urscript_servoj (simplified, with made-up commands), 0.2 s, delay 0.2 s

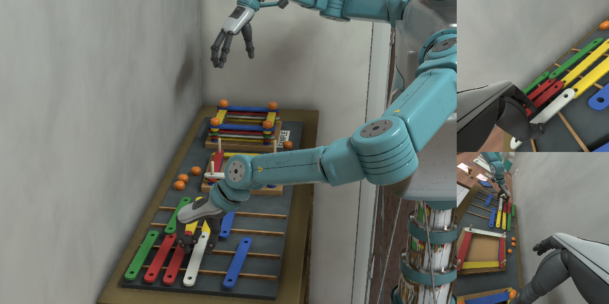R joints 81 50 -59 96 88 -74 -7, 524 -211 282, 1 0 -100, 64 77 0, 96, tips 15 -12 123, 21 106 124, 4 106 125. L joints 68 63 -87 90 54 -37 44, 538 368 48, 1 -5 -100, -100 2 -1, 16, tips 15 -26 124, 15 -69 126, 6 -43 74. Torso joints 389. Base. Camera 317 1619 834, 11 -91 -41, -99 -12 -1
right: servoj([1.4082, 0.8732, -1.0328, 1.6782, 1.5304, -1.2948, -0.1270])
right: rq_move(0)
right: set_thumb([0.015, -0.012, 0.123])
right: set_index([0.021, 0.106, 0.124])
right: set_middle([0.004, 0.106, 0.125])
left: servoj([1.1790, 1.0965, -1.5108, 1.5677, 0.9350, -0.6517, 0.7599])
left: rq_move(214)
left: set_thumb([0.015, -0.026, 0.124])
left: set_index([0.015, -0.069, 0.126])
left: set_middle([0.006, -0.043, 0.074])
set_torso([0.389])
set_base([0.000, 0.000, 0.0000])

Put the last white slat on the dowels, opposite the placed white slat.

left: servoj([1.1611, 1.0875, -1.5122, 1.5574, 0.9068, -0.6347, 0.7679])
left: rq_move(213)
left: set_index([0.015, -0.068, 0.125])
left: set_middle([0.006, -0.044, 0.075])
set_base([0.000, 0.000, -0.0001])
